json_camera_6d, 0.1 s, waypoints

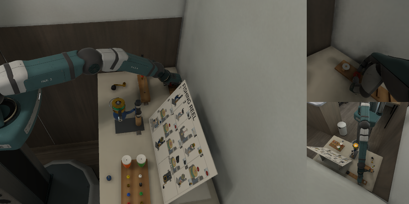R 101 -98 1330, -10 40 91, 98 -13 17, 9, tips 18 29 106, 18 63 107, 6 43 73. Base. Camera 973, 4 -63 -77
{"arm": {"position": [0.101, -0.098, 1.330], "rotation": [-0.186, -0.907, 0.377, 0.977, -0.130, 0.170], "gripper": 0.009, "thumb": [0.018, 0.029, 0.106], "index": [0.018, 0.063, 0.107], "middle": [0.006, 0.043, 0.073]}, "base": [0.000, 0.000, 0.000]}

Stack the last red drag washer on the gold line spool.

{"arm": {"position": [0.101, -0.098, 1.330], "rotation": [-0.186, -0.907, 0.377, 0.977, -0.130, 0.170], "gripper": 0.000, "thumb": [0.019, 0.036, 0.103], "index": [0.019, 0.055, 0.104], "middle": [0.006, 0.043, 0.070]}, "base": [0.000, 0.000, 0.000]}
